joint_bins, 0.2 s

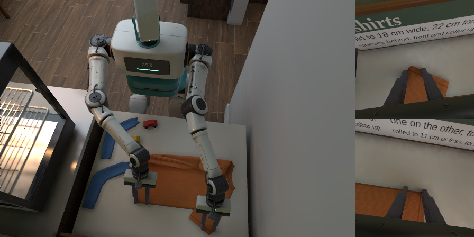R joints 88 -8 -95 42 -110 68 -124, 676 43 749, 45 0 -89, 0 -100 0, 37. L joints 97 -6 125 37 72 52 148, 748 340 753, 45 0 -89, 0 -100 -1, 37. Torso joints 195. Base. Camera 857 208 1829, -49 -4 -87, -11 99 1

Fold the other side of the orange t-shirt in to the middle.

127 127 128 126 128 127 127 74 128 128 128 129 128 127 128 73 128 128 128 128
